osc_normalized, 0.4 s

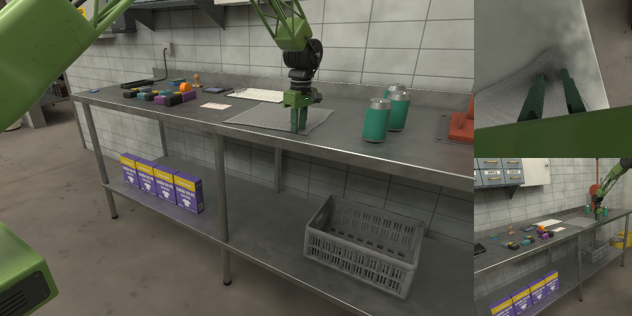R 929 -220 882, 0 0 -100, -96 27 0, 30. Camera 81 -566 1210, 74 52 -42, 56 -83 -3

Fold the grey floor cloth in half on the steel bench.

[0.036, -0.009, -0.004, 0.002, -0.001, 0.013, 0.78]
